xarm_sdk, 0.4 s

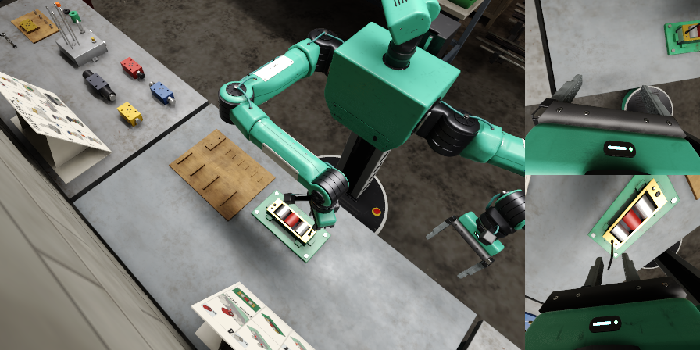R 515 118 160, 0 -1 -100, -59 -81 1, 36. L 359 439 196, 49 -15 -86, -31 -95 -1, 110. Base. Camera 917 257 1084, -38 -33 -86, -69 72 2
right.set_servo_cartesian([514.6, 117.6, 160.3, 179.6, 0.0, -36.2])
right.set_gripper_position(274)
left.set_servo_cartesian([358.8, 439.3, 195.6, -179.7, -30.7, -18.1])
left.set_gripper_position(850)
base.move(0.0, 0.0, 0.0)

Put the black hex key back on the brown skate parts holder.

right.set_servo_cartesian([514.8, 116.8, 164.3, 179.9, 0.1, 14.8])
left.set_servo_cartesian([359.0, 439.2, 195.6, -179.7, -30.7, -18.1])
